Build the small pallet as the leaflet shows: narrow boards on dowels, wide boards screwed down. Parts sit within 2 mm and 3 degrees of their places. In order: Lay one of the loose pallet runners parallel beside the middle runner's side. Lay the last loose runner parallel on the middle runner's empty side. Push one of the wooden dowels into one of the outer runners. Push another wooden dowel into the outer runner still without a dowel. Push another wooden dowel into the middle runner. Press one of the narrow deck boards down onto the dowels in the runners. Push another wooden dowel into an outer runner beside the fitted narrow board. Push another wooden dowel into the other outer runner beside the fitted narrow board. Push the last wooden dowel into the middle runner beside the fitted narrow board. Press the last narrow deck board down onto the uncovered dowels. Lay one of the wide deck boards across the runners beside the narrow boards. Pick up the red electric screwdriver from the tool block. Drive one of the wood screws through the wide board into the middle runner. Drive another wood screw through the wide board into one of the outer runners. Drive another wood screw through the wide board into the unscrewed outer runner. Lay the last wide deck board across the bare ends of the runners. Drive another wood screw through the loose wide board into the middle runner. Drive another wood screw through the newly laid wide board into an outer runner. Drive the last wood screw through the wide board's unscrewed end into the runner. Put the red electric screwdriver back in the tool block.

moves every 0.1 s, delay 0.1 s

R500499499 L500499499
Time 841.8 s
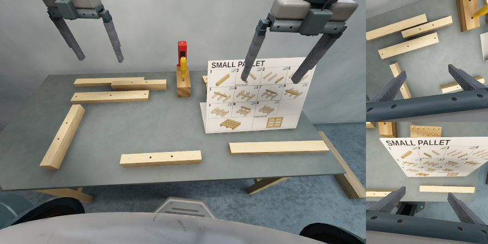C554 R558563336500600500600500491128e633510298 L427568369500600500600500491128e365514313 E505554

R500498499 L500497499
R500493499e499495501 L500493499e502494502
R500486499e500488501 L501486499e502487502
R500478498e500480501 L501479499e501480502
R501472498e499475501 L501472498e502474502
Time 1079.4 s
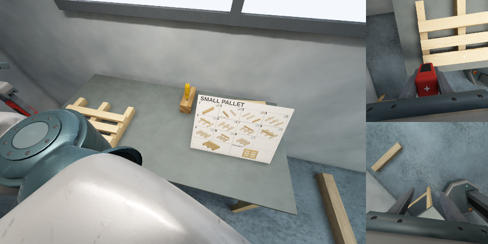C554 R661615227500600500412500452076e638549145 L309632364499600501598501478042e345552289 E537554

L524480503
L546480506
L563486508
L571492508e499496493
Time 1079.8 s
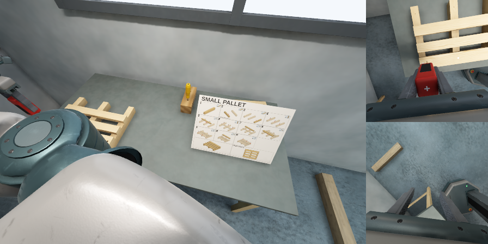C554 R662614226500600500412500452076e640549144 L319628365500600500597500476042e347549286 E537554

L573496510e500498496
L573498511e500501502
L573499511
L574498511
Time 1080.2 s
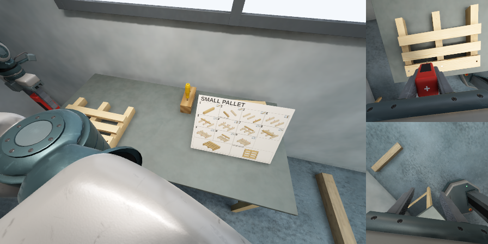C554 R662615226500600500412500452076e639549145 L338627368499600500597501476042e346548285 E537554

L574499511
L574498510
L574498510e504503526
L573498510
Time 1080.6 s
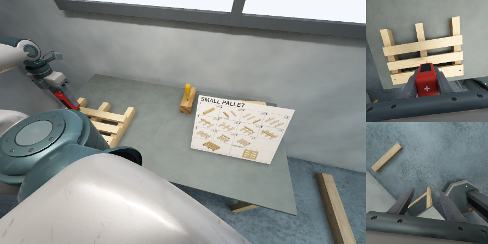C554 R662616226500600500412500452076e639549145 L365627373499600500597501476042e347548290 E537554

L573499511
L573498511
L573498511
L573498510e514504546
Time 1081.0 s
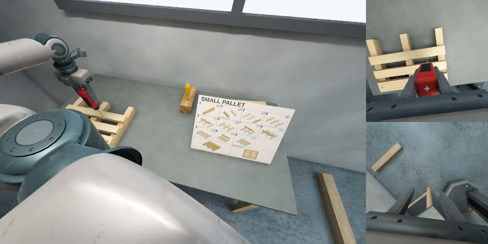C554 R662615226500600500412500452076e639549144 L389627377499600500597501476042e349548301 E537554

L573498510e518506550
L573498510
L573498511
L573499511
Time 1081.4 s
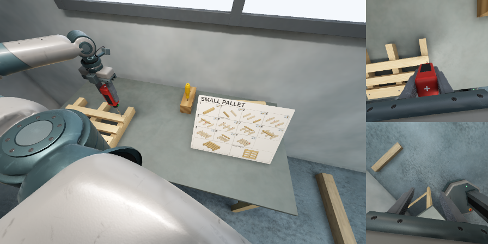C554 R662615226500600500412500452076e639549144 L412627380500600500597500476042e354549316 E537554

L573499510
L573498510
L573498510
L573498510
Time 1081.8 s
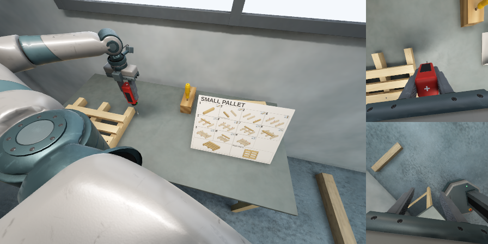C554 R662615226500600500412500452076e639549144 L436627384499600500597500476042e364550335 E537554

L573498509
L573498509
L573498508e555502549
L573498507e559501546
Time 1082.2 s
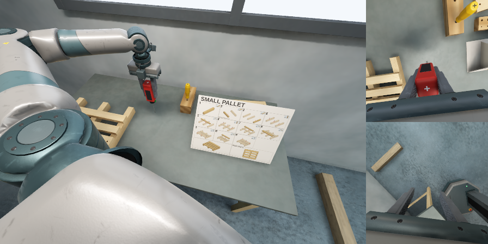C554 R661615226500600500412500452076e638549144 L456627387500600500597500476042e379551353 E537554

L573498506e562499543
L573498505
L573498505
L573497505
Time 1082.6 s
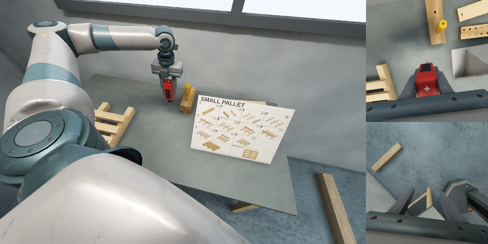C554 R661615226500600500412500452076e638549144 L480627389500600500597500476042e399552367 E537554

L573498505
L573498505
L573498506
L573498506e574499516
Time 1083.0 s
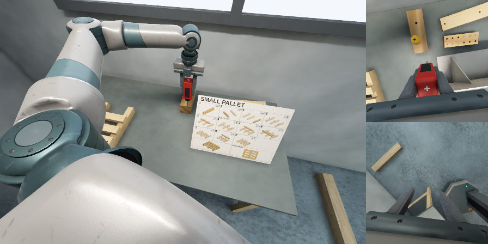C554 R661615226500600500412500452076e638549144 L507627392499600499597500476042e420553376 E537554

L573498505
L573498505
L572498505
L569500505
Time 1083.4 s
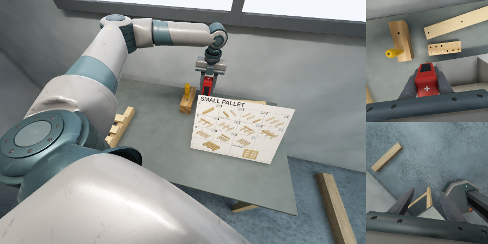C554 R661615226500600500412500452076e638549143 L530627394499600499597501476042e444553381 E537554

L558507505
L543516504
L526516502
L511511501
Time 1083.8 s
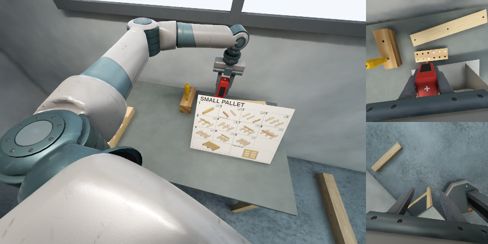C554 R661615226500600500412500452076e637549143 L548629395499600500597501476042e464555380 E537554

hold
hold
hold
hold
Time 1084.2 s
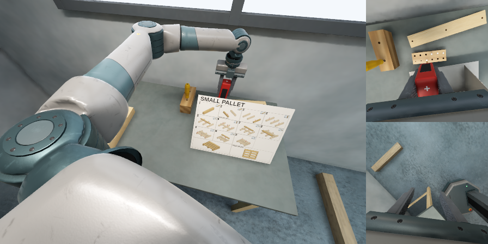C554 R661615226500600500412500452076e638549143 L551632396500600500597500476042e467556380 E537554

hold
hold
L497498500
hold
L497498500
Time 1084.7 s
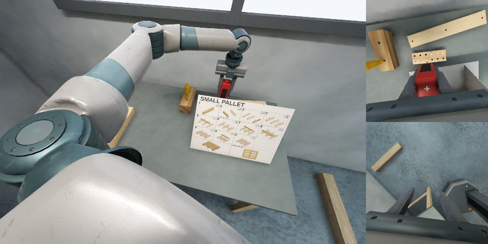C554 R661615226500600500412500452076e637549143 L551632396500600500597500476042e467557380 E537554

hold
hold
L498505500
L498511500
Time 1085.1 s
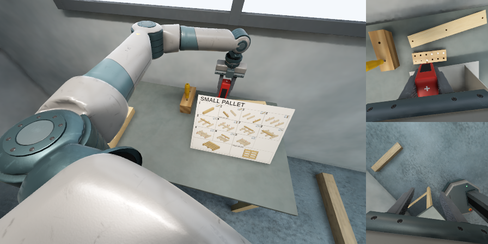C554 R661615226500600500412500452076e637549143 L551632396500600500597500476042e467557380 E537554

L499513500e505505499
L499512499
L499509499
L498508499
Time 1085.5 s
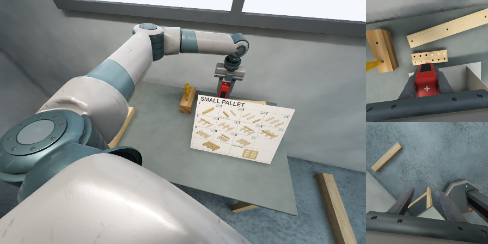C554 R661615226500600500412500452076e637549143 L551636396500600500597500476042e467558380 E537554

hold
hold
hold
hold
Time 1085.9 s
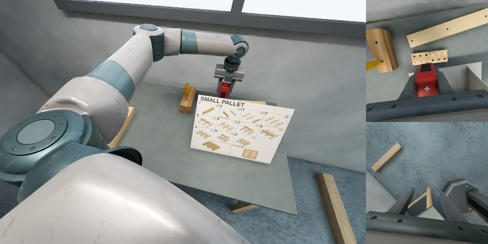C554 R661615226500600500412500452076e638549144 L551637396500600500597500476042e468559380 E537554

hold
hold
hold
hold
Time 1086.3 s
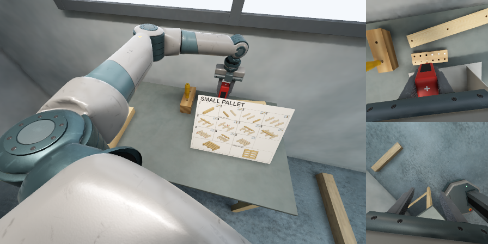C554 R661615226500600500412500452076e638549144 L551637396500600500597500476042e468559380 E537554

L498490500
L498474500
L499457500
L499446499
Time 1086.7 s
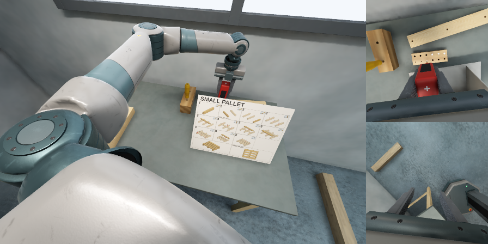C554 R661615226500600500412500452076e637549143 L550634396500600500597500476042e467558380 E537554

L498447499e501473501
L498454499e503476500
L498469500e503484500
Re502499503 L499483500e503492500
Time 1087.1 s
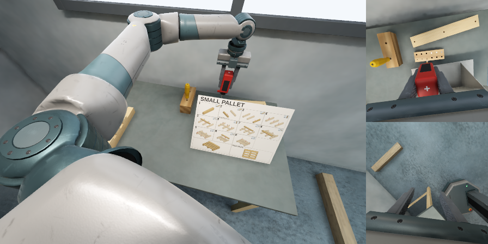C554 R661615226500600500412500452076e637549143 L550618396500600500597500476042e466550380 E537554

Le504498500
Re502502503
Le503501500
Re502502502
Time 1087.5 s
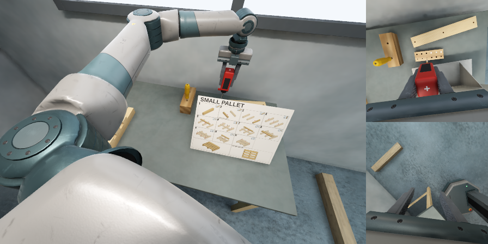C554 R661616226500600500412500452076e637549143 L551616396500600500597500476042e466548380 E537554

Le503499500
Re502502503
Le503499500
Re502502503
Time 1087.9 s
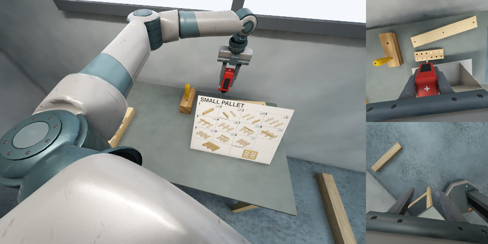C554 R661616226500600500412500452076e637549143 L551617396500600500597500476042e466549380 E537554

Le503498500
Re502502503
Le503498500
Re502503503
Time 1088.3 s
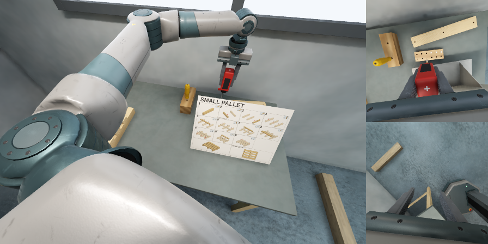C554 R661616226500600500412500452076e637549143 L551616396500600500597500476042e466549380 E537554

Le503499500
Re502502503
Le503498500
Re502502503
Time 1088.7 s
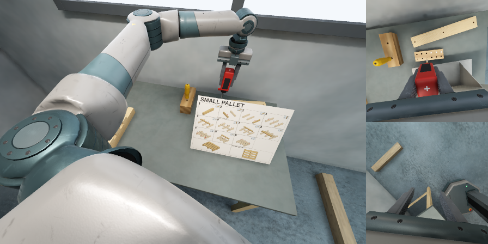C554 R661616226500600500412500452076e637549143 L551617396500600500597500476042e466549380 E537554

Le503499500
Re502503503
Le503499500
Re502502503
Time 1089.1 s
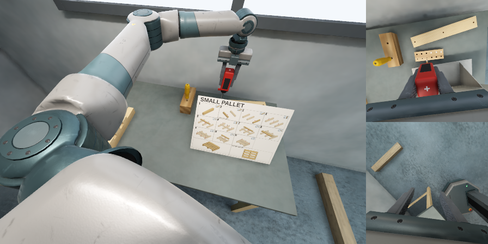C554 R661616226500600500412500452076e637549143 L551616396500600500597500476042e466549380 E537554

Le503498500
Re502502503
Le503498500
Re502502503
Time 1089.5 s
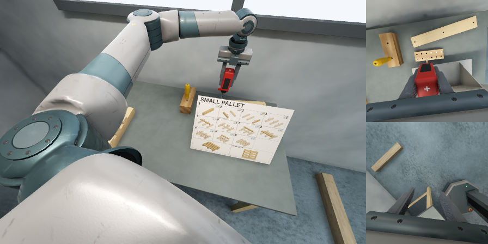C554 R661616226500600500412500452076e637549143 L551616396500600500597500476042e466549380 E537554

Le503499500
Re502503503
L488497499
L468498498
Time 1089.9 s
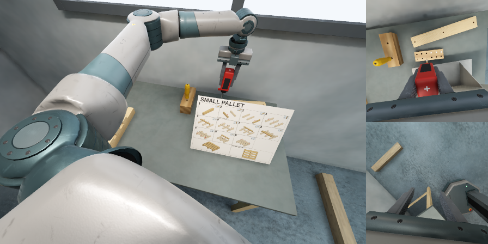C554 R661616226500600500412500452076e637549143 L551617396500600500597500476042e466549380 E537554

L448497497
L433498495
L426498494
L424499494e430500494
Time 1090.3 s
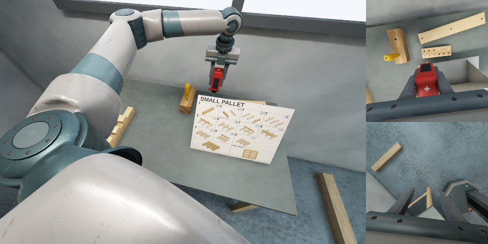C554 R661615226500600500412500452076e637549143 L538616395500600501597500476042e453549381 E537554

L424499494e430499491
L423499494e429499487
L423498493e430500483
L423498490e431500479
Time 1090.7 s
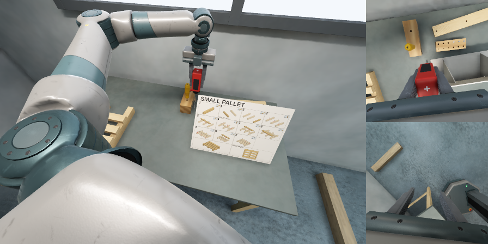C554 R661615226500600500412500452076e638549143 L511616393500600501597500476042e429549379 E537554

L425498485e432500475
L427499479e433500471
L429499473
L430499469
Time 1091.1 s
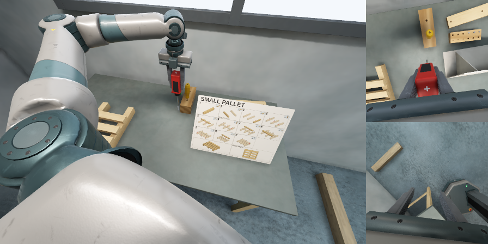C554 R661615226500600500412500452076e638549143 L487616389501600501597500476042e406549371 E537554

L432498466
L432498464
L433498463
L433499463
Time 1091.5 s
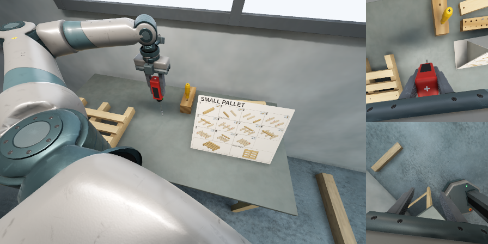C554 R661615226500600500412500452076e638549144 L468616380500600501597500476042e385550358 E537554

L433499463
L433499463e447500435
L433498464e450501430
L433498464e454502425
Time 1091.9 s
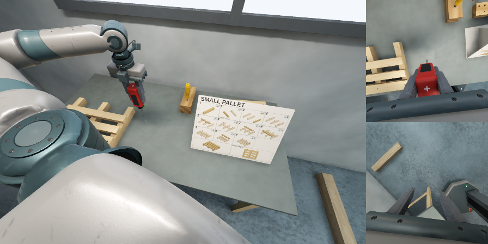C554 R661615226500600500412500452076e638549144 L444616367500600500597500476042e366549338 E537554

L433498464e458502419
L433499463e463501415
L433499463e471502413
R500499499 L433499463e477501412
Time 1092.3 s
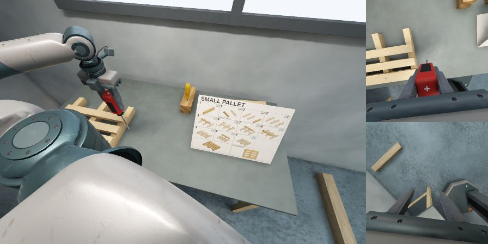C554 R662615226500600500412500452076e639549144 L422616356501600500597499476042e352550312 E537554

L436499465e483502414
L442498468e490501424
L456498475e495501442
L473498484
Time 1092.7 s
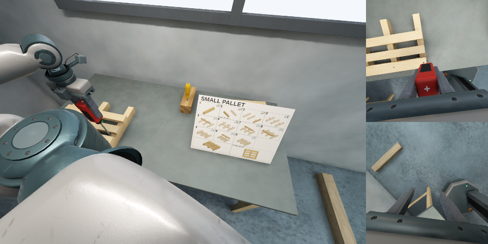C554 R662615226500600500412500452076e639549145 L403616345501600500597499476042e346550285 E537554

hold
hold
hold
hold
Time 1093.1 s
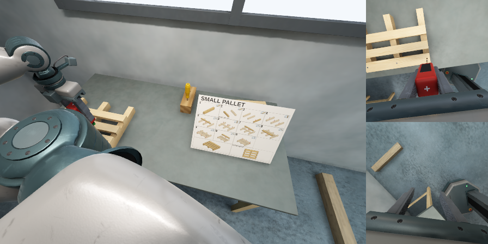C554 R662615226500600500412500452076e639549145 L398615342500600500597500476042e345550276 E537554

hold
hold
hold
L501499499
hold
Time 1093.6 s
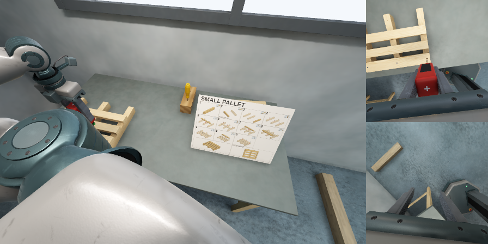C554 R662615226500600500412500452076e639549145 L398615342500600500597500476042e345550276 E537554

hold
hold
hold
L499508500
L499517501
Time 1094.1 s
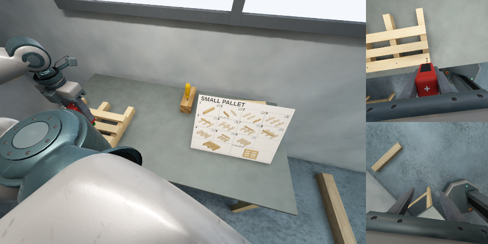C554 R662615226500600500412500452076e639549145 L398616342500600500597500476042e345550276 E537554

L499522501
L499521500e500505500
L499518500e500507500
L500516500
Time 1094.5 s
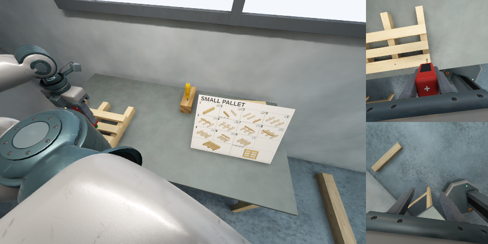C554 R662615226500600500412500452076e639549145 L398621343500600500597500476042e345551276 E537554

L500514499
L500512499
L500510499
L499508499
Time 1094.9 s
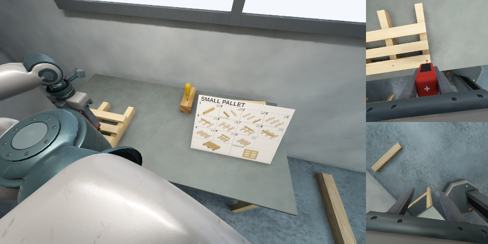C554 R662615226500600500412500452076e639549145 L398628343500600500597500476042e345553277 E537554

L499508499
hold
hold
hold
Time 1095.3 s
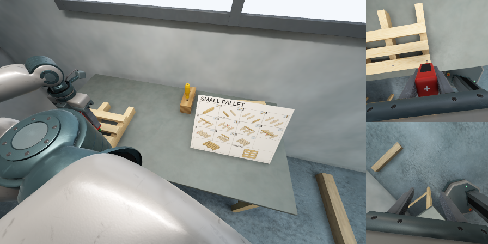C554 R662615227500600500412500452076e638549145 L398628343500600500597501476042e345553277 E537554

hold
L499509500
L499511500
hold
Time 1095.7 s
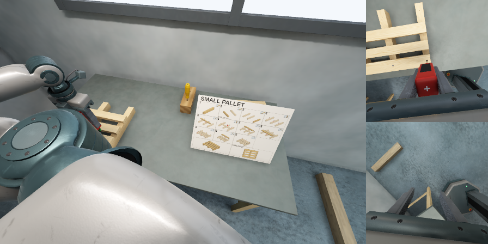C554 R662615227500600500412500452076e638549145 L398628343499600500597501476042e345553278 E537554

L499511500
hold
L499511500
hold
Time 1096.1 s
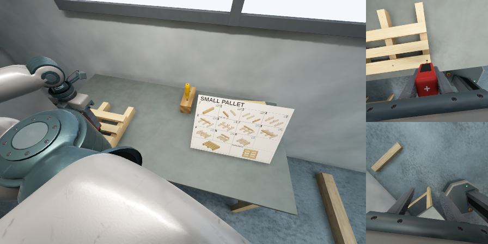C554 R662615227500600500412500452076e638549145 L398629343499600500597501477042e345553278 E537554

L499511500
hold
L499511500
hold
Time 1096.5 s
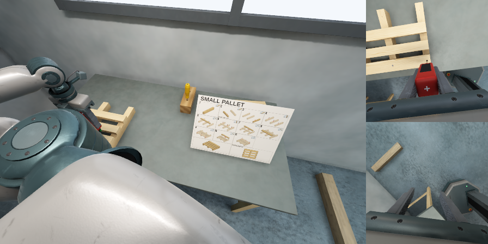C554 R662615227500600500412500452076e638549145 L398629343499600500597501477042e345553278 E537554

L499511500
hold
L499511500
hold
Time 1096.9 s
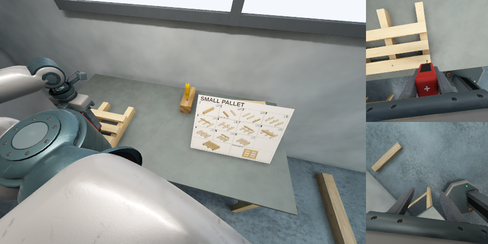C554 R662615227500600500412500452076e638549145 L398629343499600500597501477042e345553278 E537554

L499511500
hold
L499511500
hold
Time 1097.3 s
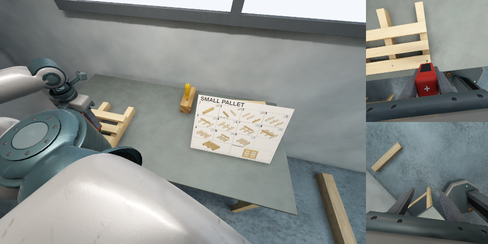C554 R662615227500600500412500452076e638549145 L398630343499600500597501477042e345553278 E537554

L499511500e500505499
L499511500e500505499
L499511500e500505499
L499511500e500504499
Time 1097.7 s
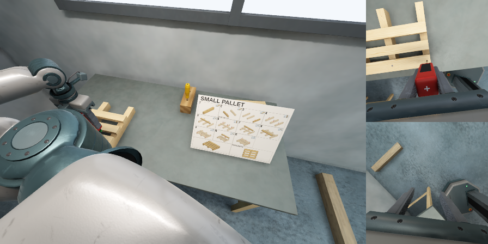C554 R662615227500600500412500452076e638549145 L398630343499600500597501477042e345553278 E537554

L499511500
L499511500
L499511500
L499511500
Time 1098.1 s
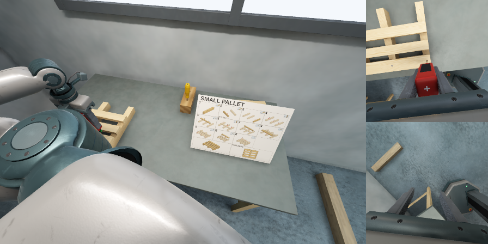C554 R662615227500600500412500452076e638549145 L398630343499600500597501477042e345553278 E537554

L499511500
L499511500
L499512500
hold
